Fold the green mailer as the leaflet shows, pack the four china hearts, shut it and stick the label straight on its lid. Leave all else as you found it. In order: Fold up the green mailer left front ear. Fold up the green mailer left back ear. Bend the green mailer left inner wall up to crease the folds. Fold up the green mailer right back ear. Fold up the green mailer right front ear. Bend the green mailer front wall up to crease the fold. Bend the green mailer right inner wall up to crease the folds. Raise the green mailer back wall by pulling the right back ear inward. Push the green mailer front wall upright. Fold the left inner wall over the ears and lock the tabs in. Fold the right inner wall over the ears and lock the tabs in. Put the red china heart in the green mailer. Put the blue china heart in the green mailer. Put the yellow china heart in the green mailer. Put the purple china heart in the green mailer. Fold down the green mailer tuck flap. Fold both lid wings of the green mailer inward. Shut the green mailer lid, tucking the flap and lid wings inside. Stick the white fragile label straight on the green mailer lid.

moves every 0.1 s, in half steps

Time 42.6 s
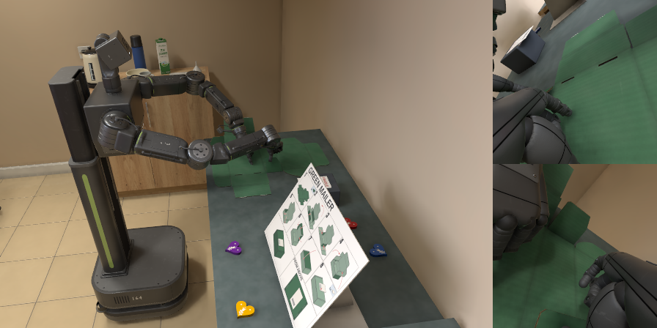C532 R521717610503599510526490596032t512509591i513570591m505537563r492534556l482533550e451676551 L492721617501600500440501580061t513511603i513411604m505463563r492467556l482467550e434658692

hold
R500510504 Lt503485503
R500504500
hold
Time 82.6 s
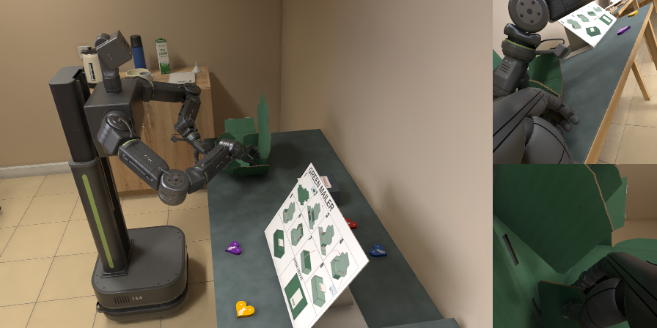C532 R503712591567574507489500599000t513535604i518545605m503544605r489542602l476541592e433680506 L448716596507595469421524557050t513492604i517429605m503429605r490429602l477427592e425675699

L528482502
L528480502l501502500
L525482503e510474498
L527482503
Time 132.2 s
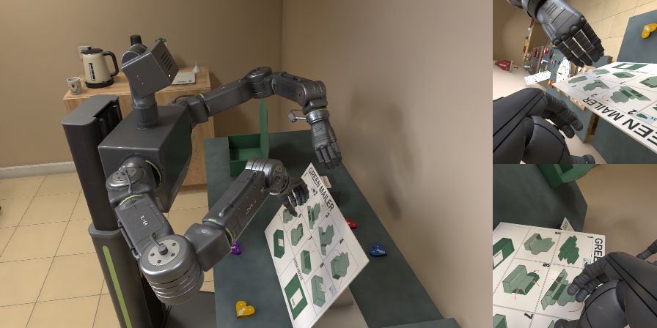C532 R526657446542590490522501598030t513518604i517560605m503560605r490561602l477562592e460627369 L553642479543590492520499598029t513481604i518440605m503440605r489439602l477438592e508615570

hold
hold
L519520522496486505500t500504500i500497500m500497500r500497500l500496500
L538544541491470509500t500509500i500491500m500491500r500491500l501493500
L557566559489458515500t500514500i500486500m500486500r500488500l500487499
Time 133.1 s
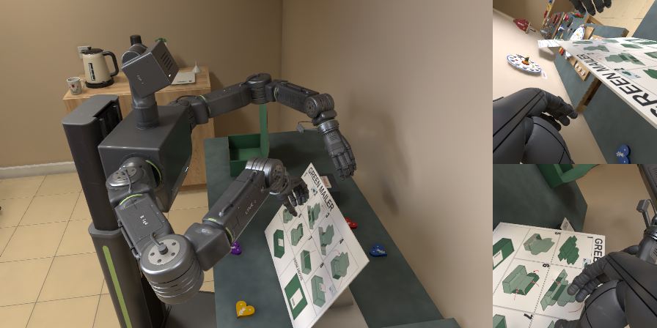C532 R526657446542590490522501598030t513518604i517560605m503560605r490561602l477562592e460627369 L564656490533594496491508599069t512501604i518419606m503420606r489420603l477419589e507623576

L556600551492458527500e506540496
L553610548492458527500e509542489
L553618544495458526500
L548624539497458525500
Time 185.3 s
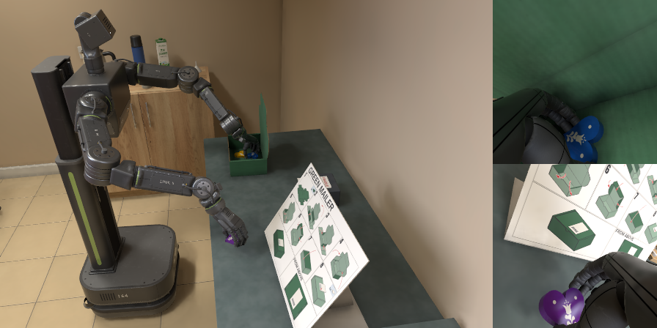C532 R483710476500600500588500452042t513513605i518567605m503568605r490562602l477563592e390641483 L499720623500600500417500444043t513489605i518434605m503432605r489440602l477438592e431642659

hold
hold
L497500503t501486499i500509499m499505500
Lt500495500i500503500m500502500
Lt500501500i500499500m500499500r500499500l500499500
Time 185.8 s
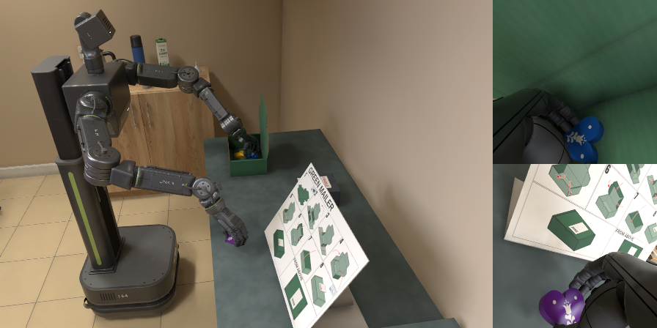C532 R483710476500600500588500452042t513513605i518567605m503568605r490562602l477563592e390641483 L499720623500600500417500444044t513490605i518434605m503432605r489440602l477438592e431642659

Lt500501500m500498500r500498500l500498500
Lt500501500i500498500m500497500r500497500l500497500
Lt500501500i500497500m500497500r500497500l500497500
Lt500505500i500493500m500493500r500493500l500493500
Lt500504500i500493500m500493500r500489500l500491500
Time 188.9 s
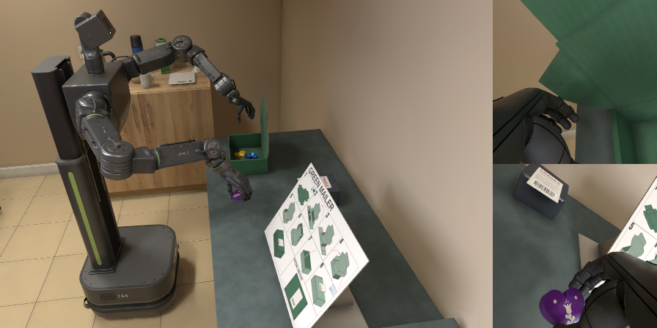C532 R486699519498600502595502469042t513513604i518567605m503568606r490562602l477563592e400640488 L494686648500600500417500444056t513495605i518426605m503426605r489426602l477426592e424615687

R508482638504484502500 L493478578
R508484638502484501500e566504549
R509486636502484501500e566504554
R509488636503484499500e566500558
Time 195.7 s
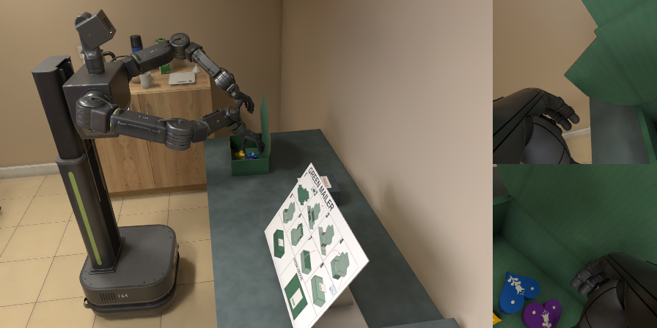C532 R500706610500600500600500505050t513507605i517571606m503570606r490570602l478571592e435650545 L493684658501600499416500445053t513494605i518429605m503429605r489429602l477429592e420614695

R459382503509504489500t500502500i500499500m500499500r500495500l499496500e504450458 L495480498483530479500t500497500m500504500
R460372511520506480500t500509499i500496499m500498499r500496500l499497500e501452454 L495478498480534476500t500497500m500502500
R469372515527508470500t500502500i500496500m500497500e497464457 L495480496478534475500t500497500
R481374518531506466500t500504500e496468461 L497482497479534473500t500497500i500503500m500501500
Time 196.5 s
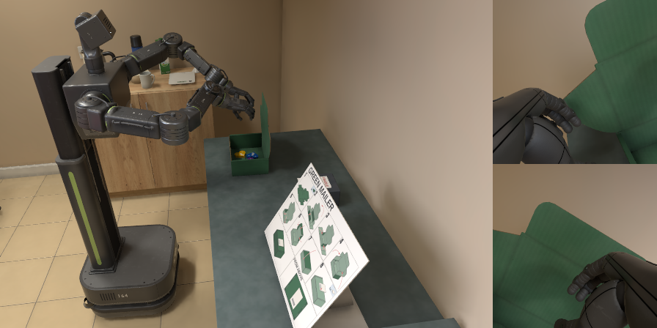C532 R494667616530592525595469498031t513518604i517561605m503562605r490562602l477564592e434638533 L494678657523594474404517477044t513489605i518433605m503432605r489432602l477430592e408618712

R544382515530488467500 L498496495482534472500
R561390510528482473500e499478493 L499502493483534470500
R586410499523476488500e501472503 L500508491484534468500
R599432490517474501500e506466511 L499514488484532467500
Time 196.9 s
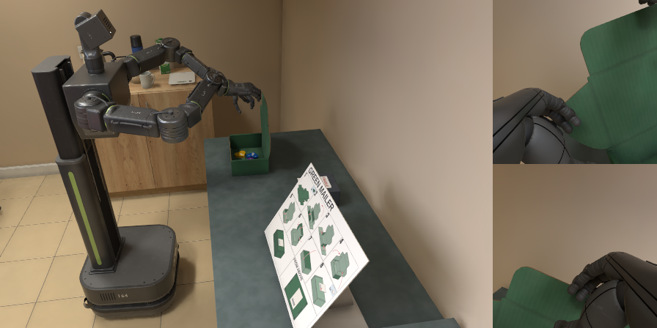C532 R504648619540582541590456500032t513517604i517561605m503562605r490562602l477564592e434635532 L494678655532586460405532494044t513489605i518433605m503432606r489432602l477430592e403625718

R580458488511480505500e506476516 L496524485486532467500
R546476490 L495530482487530466500
L492538479490528465500
L491542476490528463500
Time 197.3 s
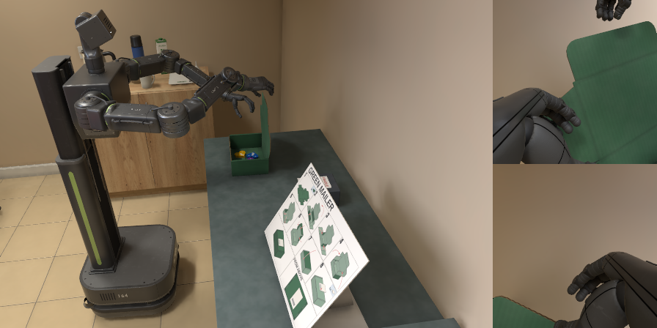C532 R514643617534581548591458506032t513517604i517561605m503562605r490562602l477564592e435631533 L494682652538576448413549507044t513489605i518433605m503433606r489432602l477430592e399641721

L490546474491526461500
L491548476491524461500
L492538488493514473500
hold
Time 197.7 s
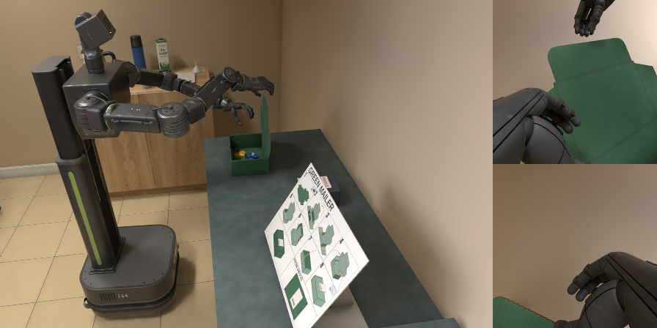C532 R514643617535581548590458506032t513517604i517561605m503562605r490562602l477564592e435632533 L493689648545565439427566516044t513489605i518433605m503433606r489432602l477430592e394665716

hold
L497500497499500497500
hold
L499498497
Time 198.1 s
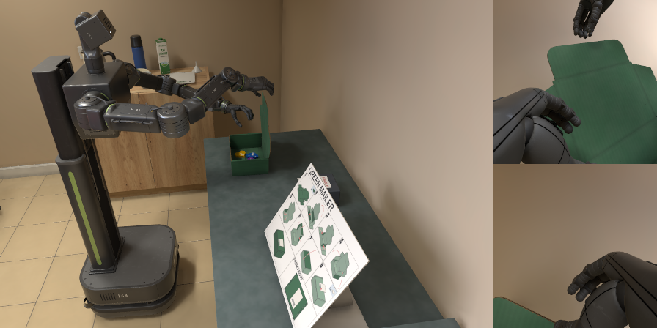C532 R514643617535581548590458506032t513517604i517561605m503562605r490562602l477564592e435632533 L493690648546563438428568516044t513489605i518433605m503433606r489432602l477430592e392668715

hold
R497510497t500505500i500495500m500495500r500495500l500495500 L500508491
R498532495500498500500 L500530480
R501552494t500505500i500494500m500495500r500495500l500495500 L500544476
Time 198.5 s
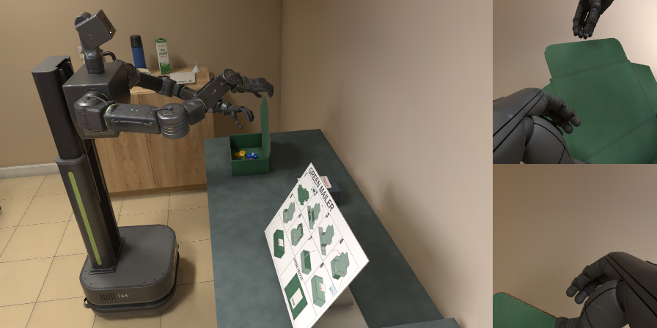C532 R514646617534581548590458506023t513521605i517557605m503557605r490558602l477560592e435632533 L493692646546563438428568516044t513489605i518433605m503433606r489432602l477430592e392670714

R501562494t500504500m500496500r500496500l500495500 L498548479
R500552496t500504499i500497499m500499499 L498534490
R497532497t500501500i500499500m500498500 L497520497
Rt500503499i500497499 Lt499500500
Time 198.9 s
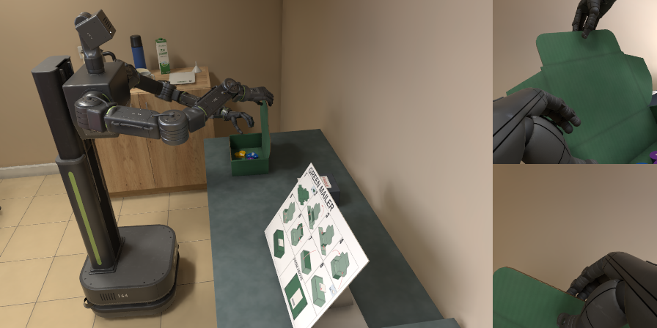C532 R514654617534581548590458507017t513525604i517554605m503555605r490554602l477556592e434638532 L493698645546563438428568516041t514487605i518433605m503433606r489432602l477430592e392675711

R498504499t501509498i500495499m500497500
Rt500501500i500499500m500499500 Lt498504500
Rt499498501i500502501 Lt497504500
Rm500501500 Lt497505500
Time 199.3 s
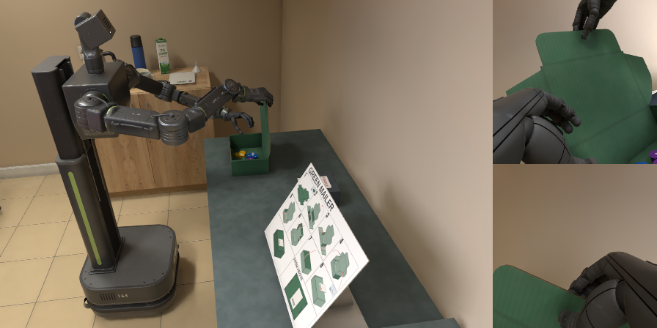C532 R514654617534581548590458507013t513527604i517552605m503553605r490554602l477556592e434638533 L493698645546563438428568516040t514486605i518433605m503433606r489432602l477430592e392675711

Rt500502500i500496500m500495500r500496500l500494500 Lt497506500
Rt500504500m500495500 Lt496507500
Rt500504500i500495500m500495500r500495500l500494500
Rt500503500i500495500m500495500r500495500l500494500 Lt496508500
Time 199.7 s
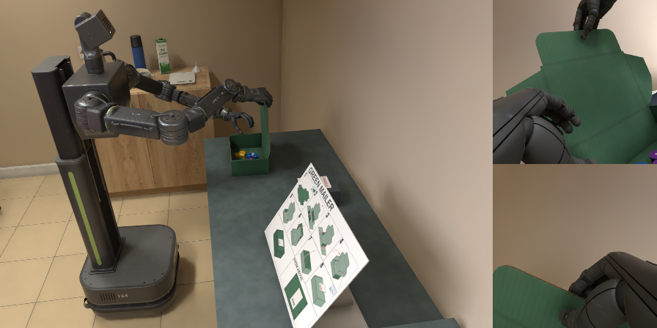C532 R514654617534581548590458507006t513530604i517548605m503548605r490549602l477549592e434638533 L493698645546563438428568516041t514486605i518433605m503433606r489432602l477430592e392675711

Rt500504500i500495500m500495500r500495500l500494500 Lt496508499
Rt500504500i500494500m500495500r500495500 Lt495509499
Rt500503499i500497499m500499499r500494500l501495500
Rt501513495i500492496m501498498r500494500 Lt495509500
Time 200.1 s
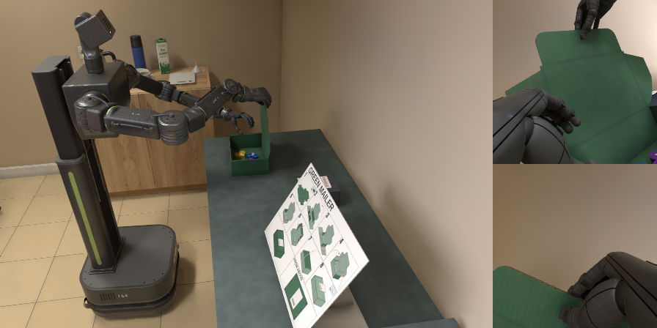C532 R514654617534581548590458507001t513531605i518545606m503544605r490543602l477543592e434638533 L493698644546563438428568516042t513487604i518433605m503433606r489432602l477430592e392675711

Rt503522490i499487494m501496497 Lt495509500
Rt503524488i499486493m501495497l500498499 Lt495510500
Rt502524488m500494497r501496498
Ri497486494r501495498l501498499
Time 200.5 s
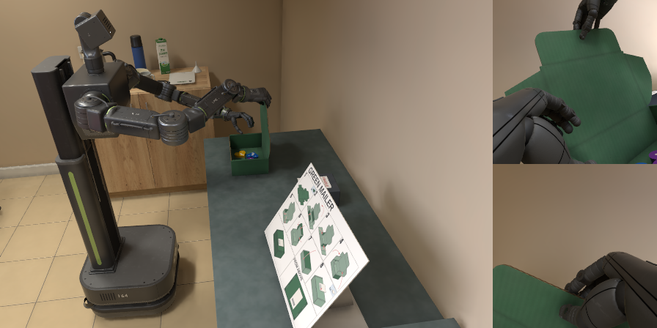C532 R514654617534581548591458507000t515533604i522544605m504542604r490540602l477541592e434638533 L493698644546563438428568516042t513487604i518433605m503433606r489432602l477430592e392675711

Rm500495498 Lt495511500
Ri495485493r500496498
Lt494511500
hold
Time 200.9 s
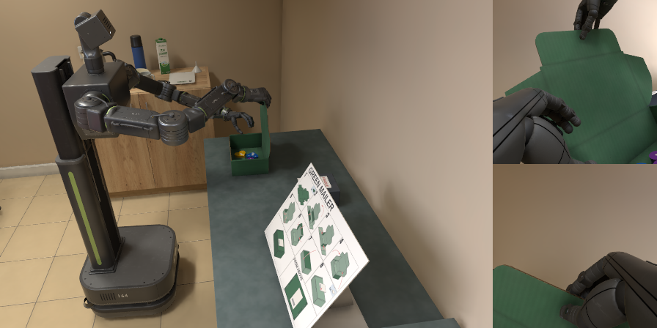C532 R514654617534581548590458507000t514533604i520544605m504542604r489540602l477541592e434638533 L493698644546563438428568516042t513487604i518433605m503433606r489432602l477430592e392675711

R498498499502502496500 Lt494512500
R494500499501502483500
R488502497503502469500r502495498l502498499
R481504498504500458500e486552478 Lt494513500
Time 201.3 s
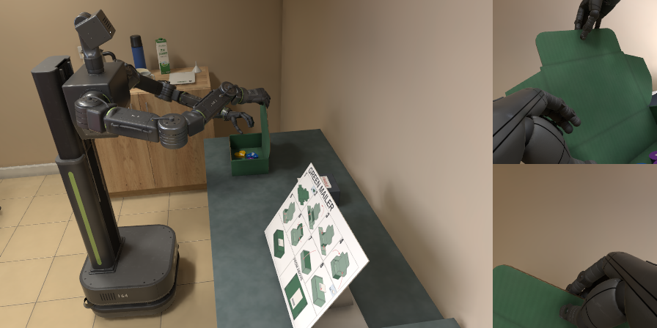C532 R513655616542577548586449506000t514533604i520544605m504542604r490540602l478541592e434641531 L493697644546563437428568516042t513487605i518433605m503433606r489432602l477430592e392675711

R477504498504500453500 Lt494513499
R474506499504500451500 Lt494514499
R474508499505500450500
R474510499505500450500
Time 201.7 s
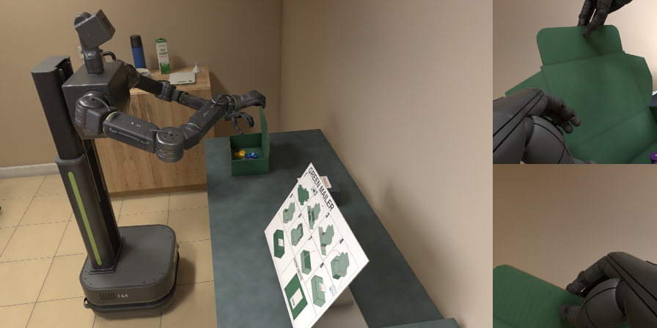C532 R510655616560562550569428505000t515532604i520545606m504542604r490539602l478541592e430651528 L493697644546563438428568516042t513488605i518433605m503433606r489432602l477430592e392675711

R477514498503502449500e468590503
R478516499503502449500e465592510 Lt494515499
R480518500506502448500t499524488i496483492m500497498r500498498l501499500e461592518 Lt494515498
R481520498506502448500
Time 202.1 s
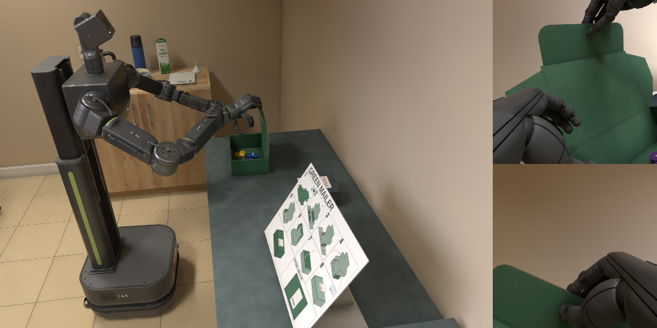C532 R507656616575542551547412504000t515532604i519545606m504542604r490539602l478542592e425665528 L493697644546563438428568516043t513488605i518433605m503433606r489432602l477430592e392675711

R483522499506502448500
R484526497505502450500
R486528498504502451500i499484493l503497498
R486528498505502456500 Lt495514499
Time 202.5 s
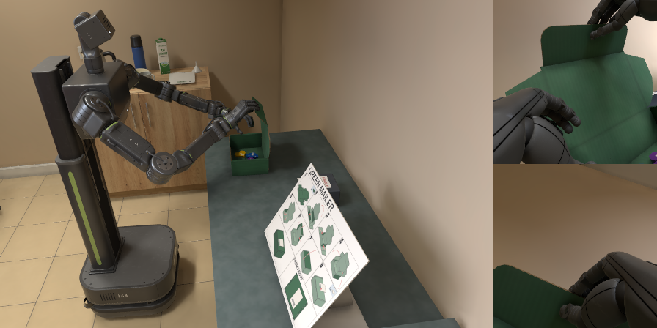C532 R504659616583519552521402502000t514533603i517545606m504542604r489540602l478542592e419677532 L493697644546563437428568516043t513488604i518433605m503433606r489432602l477430592e392675710

R486528498504502462500t499523489r501496498 Lt495513498
R486530498504500471500t499522490l502500499
R488532497 Lt495512498
R490534498 Lt495510499
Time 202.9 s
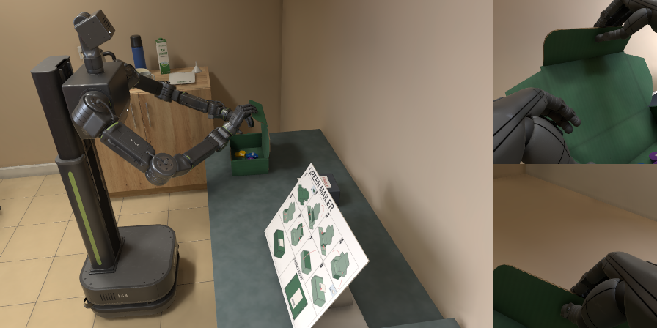C532 R502663616585505552506400501000t513535603i516545605m503544605r489541603l478543591e418679534 L493698644546563437428568516044t513489603i518433605m503433606r489432602l477430592e392675710

R495536498502502501500t499520490m500494497r502493497l501500500 Lt495509499
R499540497502502505500 Lt496508499
R503540499501502507500
R505530498t500521490i501486494r501491495l500499499
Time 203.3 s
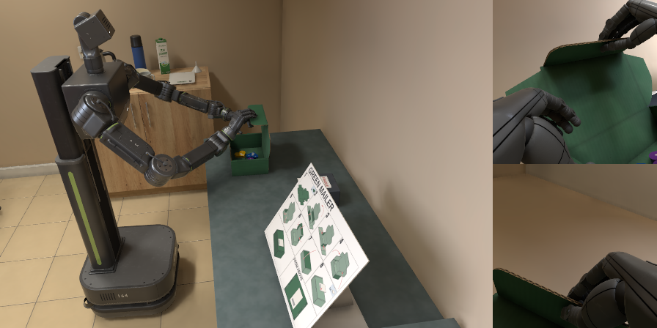C532 R501668616585506552507400501000t512533604i516543605m503544604r490544604l478544592e417681534 L493698644546563437428568516044t512489602i518433605m503433606r489432602l477430592e392675710

R503518497500500504500i501488494l499499499
Rt501523489i502490495l499500500
hold
hold
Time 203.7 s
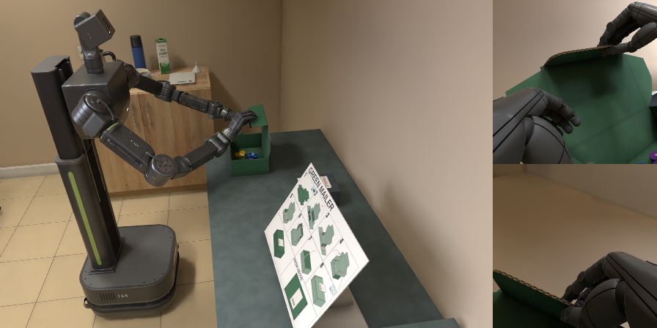C532 R501669616585507552507400501000t512532604i520541604m503543604r488544603l477544591e417681535 L493698644546563437428568516044t512489602i518433605m503433606r489432602l477430592e392675710

R498524499501500507500t501513495i498495498m501497499r502495498
R493540501502500510500t499500500i499500500m500499500r500499500
R493552501t500499500i500501500m500501500r500501500l500501500
R497552501500500509500t500499500i500502500m500500499r500500499l499502500 Lt497507500
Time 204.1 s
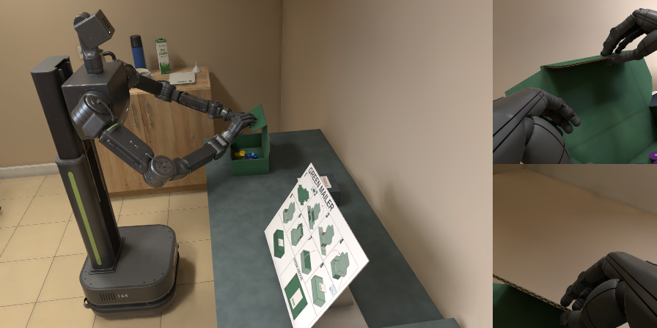C532 R500674616585509552510400501006t510527605i519542604m502549607r488551605l477546592e416683535 L493698644546563438428568516044t512489602i518433605m503433606r489432602l477430592e392675710

R506548501499500506500t502500499i500503500m500499498r500499499l500502500
R513542501t502501499i500503500m500498498r501497498l500502500
R517540501t503497499i500509501m500504498r501501498l501508500 Lt498507500
R517532501t501497500i500509501r502500496
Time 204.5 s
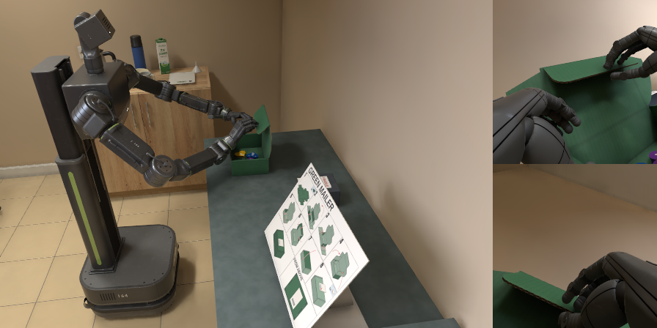C532 R502680616585510552511401501013t512525604i519549605m502552605r488558605l477553592e416683537 L493698644546563438428568516044t513489602i518433605m503433606r489432602l477430592e392675710

R512522499i499507500m501506499r502500496
R507512499i499504500m501503499r502497496l500503499
Rm501500500r502495497
R503504499 Lt497506500
Rm500498501r500494498
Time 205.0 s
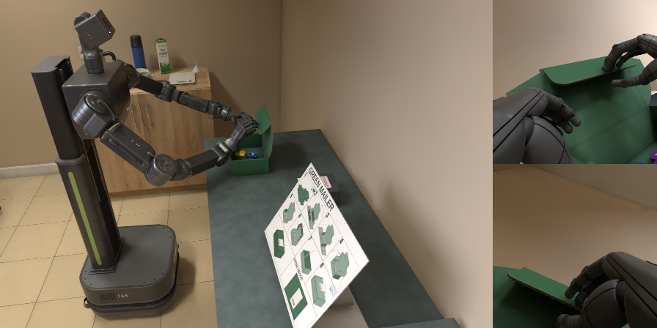C532 R503682616585510552511401501019t512524604i518554605m503556604r490559601l477557591e416683538 L493698644546563438428568516044t513489602i518433605m503433606r489432602l477430592e392675710

Rr500494499
R501502498t501498500i500503500m500501500r500497499l500502500 Lt497509500i500496500m500496500r500497500l500497500
R486490496t501492500i500508500m501508500r500504500l500508500 Lt498514500i500491500m500491500r500491500l500494500
R469474495t500487500i500513500m500514500r500510500l500512500 Lt497522499i500486500m500486500r500487500l500490498
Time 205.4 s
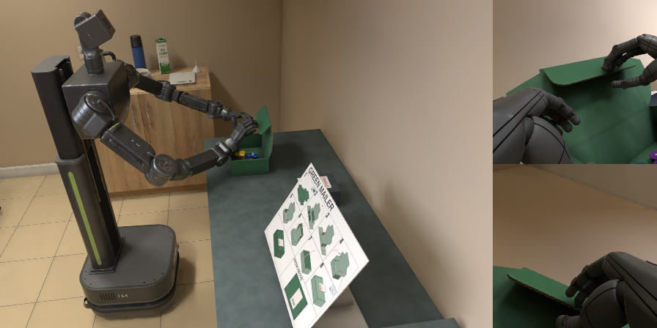C532 R502682616585511552512401501024t513521604i518558605m503558605r491558601l477560591e416683538 L493698644546563438428568516048t513490602i518429606m503429606r489428602l477427592e392675710

R452458494t500483500i500516500m500515500r499517501l500514501 Lt498528498i500484500m500484500r500485500l500489496
R443448494t500482500i499517500m500517500r499517501l500514499 L498504499t498530496i500488499m500487500r500487500l500489495
R433454494t500482500i499518500m500517500r499520499l500513497 L495482506t498531494i500493499
R427464491t500484499i500514500m500517500r500520499l500513494 L495454515t498533491m500497499
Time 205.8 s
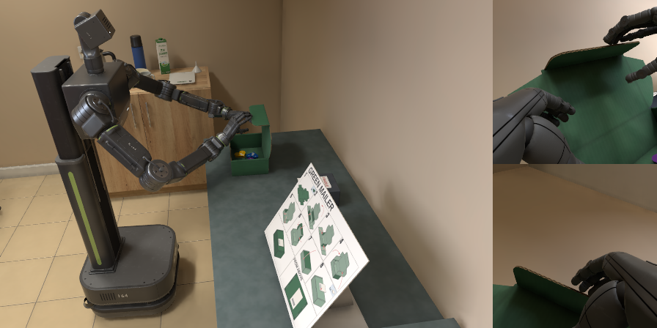C532 R494675615585511551513401501067t513500605i517580606m503579606r490580602l477578590e411685532 L493696645546563438429568516069t514494606i518411604m503412606r489411602l477414587e392674711

R448470470499502506500r500511500 L492442532504496500500t498532490
R480468443498504514500i500504499m500505500r500503501l499506497 L494446543508490497500t499515494
R515462419495504520500 L495458550513488495500t501494503
R535460408495504522500 L498468552516486494500t501488506
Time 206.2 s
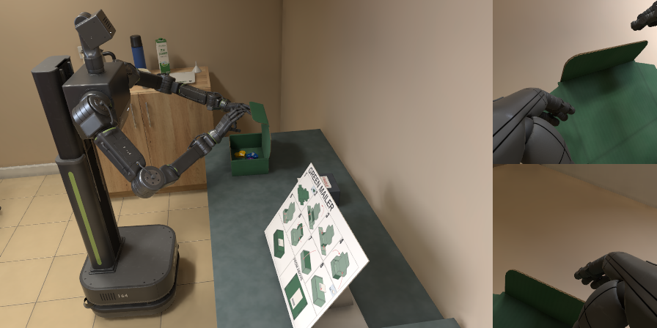C532 R489670608585518550519402502081t512490603i518588605m503590606r490591602l477587586e406686523 L493688651549565442428568516081t512521599i518411604m503411605r489410602l477413586e391666717

R546462407492504523500t500499500e504450432 L503476552516486494500t501490504
R552466409490502522500e512440435 L506480551516484494500
R557474412487500523500 L509482548516484494500
R559482413485500524500 L513484543516484494500
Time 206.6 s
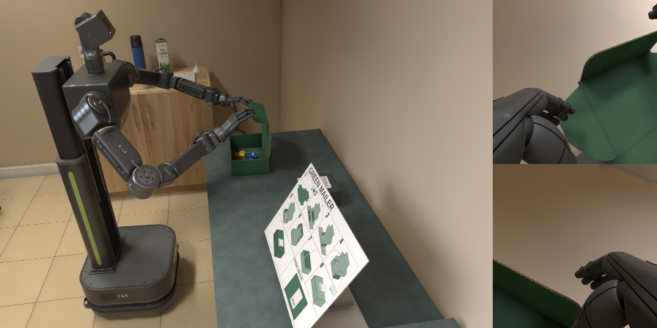C532 R497665594582531548531405507081t512489603i518589604m503590606r490590602l476588586e407677512 L494685660556568452429569516081t513511603i518411604m503411605r489410602l477413586e389661721

R561496413482502525500 L518488539516484494500
R560508415481502527500 L522492534516486494500
R559526419479504528500 L524498529518486495500e516482498
R552542423479506528500 L528500526518484495500e520486494
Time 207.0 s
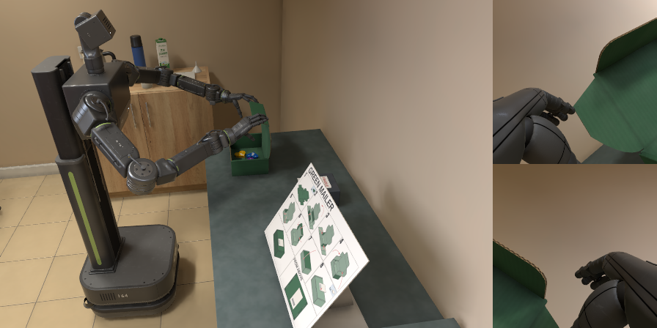C532 R507667580577547543545412516081t512489603i518589604m503590606r490590602l476588586e409666505 L498684666562570464430570516081t513511603i518411604m503411605r489410602l477413586e390658722

R543558429479508528500 L530504520518484495500e525492489
R536572435479508528500 L533508515516484494500e527500484
R525582445480508526500 L535514509516484494500e530508478
R517588453480510524500 L538518504516486494500
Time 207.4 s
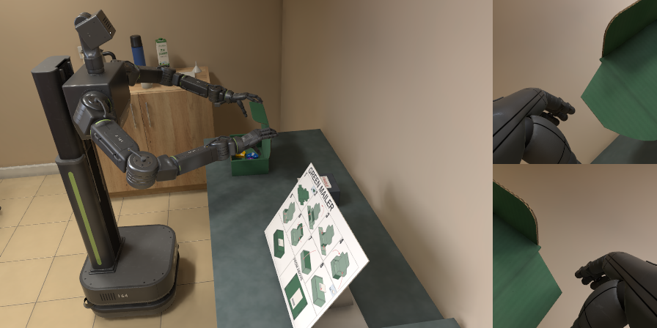C532 R513676570571562535557421523081t512489603i518589604m503590606r490590602l476588586e411659502 L503685670566571474431570517081t513511603i518411604m503411605r489410602l477413586e394657720

R509570467485508518500 L529516500512488497500
hold
hold
hold
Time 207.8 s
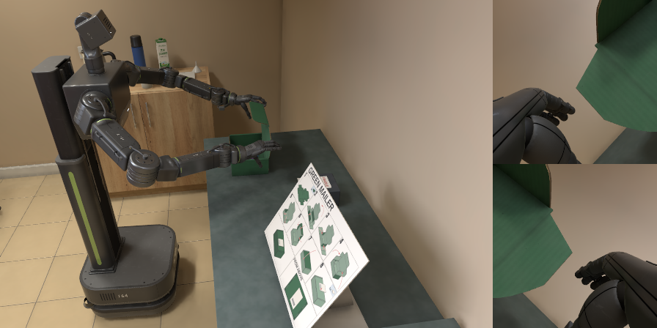C532 R515687564566570527565429526081t512489603i518589604m503590606r490590602l476588586e412658502 L507687670568571483431570517081t513511603i518411604m503411605r489410602l477413586e397659717

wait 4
R499498502 L498498499
hold
hold
R497500501
hold
L498498499
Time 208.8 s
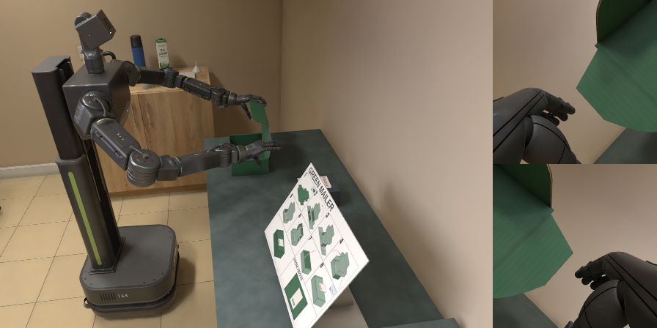C532 R515687565566570527565429526081t512489603i518589604m503590606r490590602l476588586e412658503 L507687670568571483431570517081t513511603i518411604m503411605r489410602l477413586e397659717

hold
R498498505 L499498493
R495498520 L500500480
R494500532 L501500470
R491500533 L498500471
